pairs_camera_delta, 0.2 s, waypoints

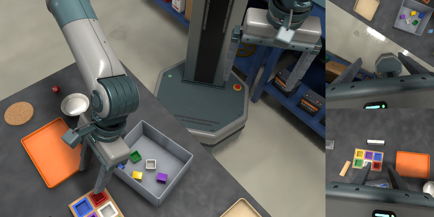R -168 161 696, -32 70 64, -60 -67 44, 60. L 214 -66 659, -1 56 83, -98 -18 10, 128. Camera 799, 1 -56 -83

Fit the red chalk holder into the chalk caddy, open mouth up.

done
